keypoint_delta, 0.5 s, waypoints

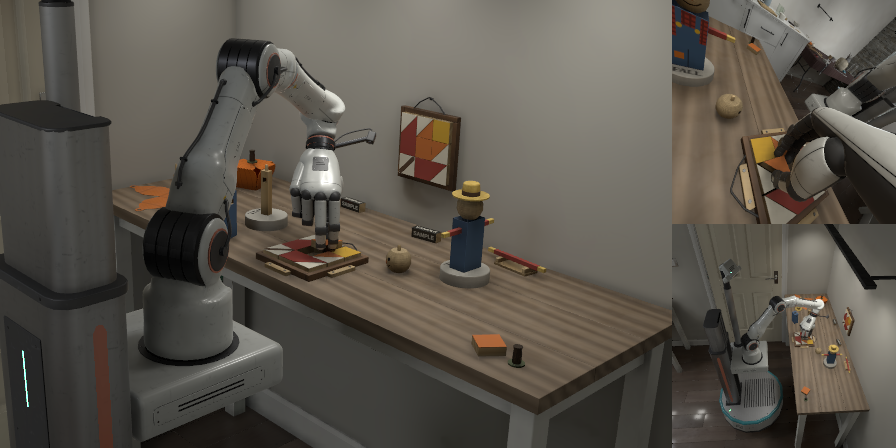R -2 653 1850, 0 100 0, -3 0 -100, 21, tips 21 46 176, 34 88 178, 9 88 178, -14 61 79, -31 60 72. Base. Camera 1499, 1 32 95, 100 -3 0

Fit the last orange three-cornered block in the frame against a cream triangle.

R507500503499501485500501514t500504499i500498500m500497499r499500500l501500500
